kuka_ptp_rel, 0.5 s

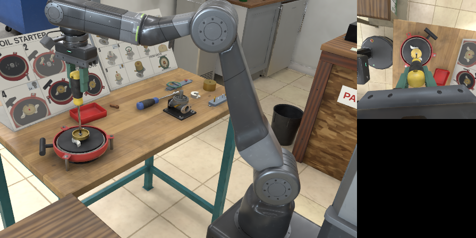R joints -32 36 47 0 96 109, 581 256 230, 0 0 -100, 97 23 0, 31. Torso joints 385. Base. Camera -216 750 669, 56 -66 -50, -73 -68 8

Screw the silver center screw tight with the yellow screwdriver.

PTP_REL {A1 -0.08, A2 0.06, A3 -1.11, A4 -0.29, A5 0.75, A6 -23.63}
GRIP(21.8)
